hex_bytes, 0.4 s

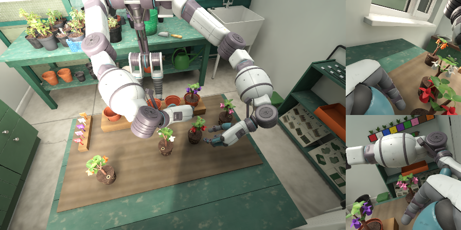R 34 535 492, 5 63 77, 100 1 -7, 21, tips 21 29 153, 23 87 155, 9 54 93. L 166 633 408, -66 64 39, 50 -1 86, 22, tips 21 -28 153, 22 -87 155, 9 -54 93. Base. Camera 733, -1 76 64, 100 1 0

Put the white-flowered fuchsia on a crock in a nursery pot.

6A94EF3B43F27FBB52D22800800800800800800800800800800800800800800800D07800800800800800800800800800800800800
